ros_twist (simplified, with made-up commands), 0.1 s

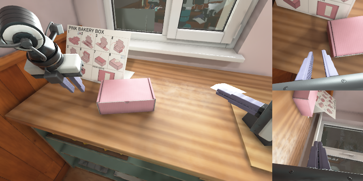R 445 -333 169, 90 42 -12, 11 5 99, 0. L 531 183 152, 41 0 -91, -1 -100 0, 27. Base. Camera 154 -8 454, 75 -7 -66, -9 -100 0

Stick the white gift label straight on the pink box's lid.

right_twist: {linear: {x: 0.100, y: 0.257, z: -0.013}, angular: {x: 0.03, y: -0.09, z: 0.85}}
right_gripper: {position: 0.000}
left_twist: {linear: {x: 0.000, y: 0.000, z: 0.000}, angular: {x: 0.00, y: 0.00, z: 0.00}}
left_gripper: {position: 0.027}
cmd_vel: {linear: {x: 0.000, y: 0.000}, angular: {z: 0.00}}
